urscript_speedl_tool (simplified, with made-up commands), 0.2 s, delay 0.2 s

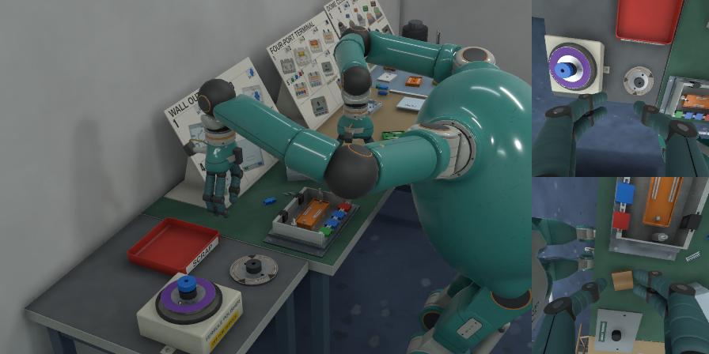R 181 852 1517, -1 100 0, -96 -1 29, 36, tips 0 -27 146, 12 26 147, -12 25 147. L -118 733 1175, 0 100 0, 42 0 91, 36, tips 0 27 146, 12 -26 147, -12 -26 147. Base. Camera 955, -3 50 87, 100 5 0

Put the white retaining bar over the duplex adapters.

right: speedl(in_tool([-0.267, -0.057, 0.001, -0.03, 0.04, -0.49]), a=5)
right: rq_move(182)
right: set_thumb([0.000, 0.000, 0.000])
right: set_index([0.000, 0.000, 0.000])
right: set_middle([0.000, 0.000, 0.000])
left: speedl(in_tool([0.000, 0.000, 0.000, 0.00, 0.00, 0.00]), a=5)
left: rq_move(182)
left: set_thumb([0.000, 0.000, 0.000])
left: set_index([0.000, 0.000, 0.000])
left: set_middle([0.000, 0.000, 0.000])
set_base([0.000, 0.000, 0.00])
